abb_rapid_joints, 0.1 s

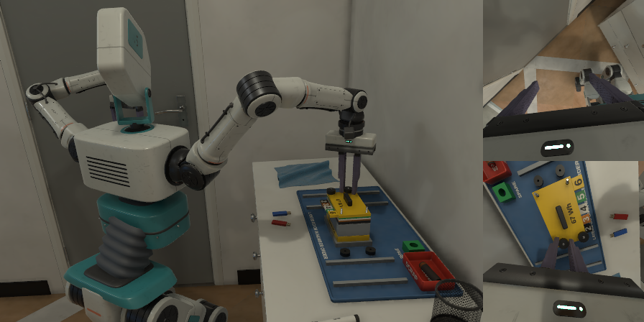R joints 10 139 -35 92 -41 75 151, 287 -589 114, 0 0 -100, -7 100 0, 23. L joints -12 117 39 114 -55 100 -141, 334 338 157, 0 0 -100, 0 -100 0, 128. Torso joints 203. Base. Camera -716 -867 610, 79 50 -37, 52 -85 -6
T_ROB_R: MoveAbsJ [10.1,139.2,-35.1,92.2,-40.5,75.1,151.1], vmax, fine, tool0;
T_ROB_R: g_MoveTo 23.3;
T_ROB_L: MoveAbsJ [-11.9,117.2,38.9,114.1,-55.0,99.8,-140.5], vmax, fine, tool0;
T_ROB_L: g_MoveTo 128.0;
Set_torso [203.1];
Set_base [0.0,0.0,0.0];

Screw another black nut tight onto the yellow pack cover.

T_ROB_R: MoveAbsJ [8.6,140.9,-36.1,92.2,-38.2,73.9,158.5], vmax, fine, tool0;
T_ROB_R: g_MoveTo 34.3;
Set_base [-0.2,0.0,0.0];
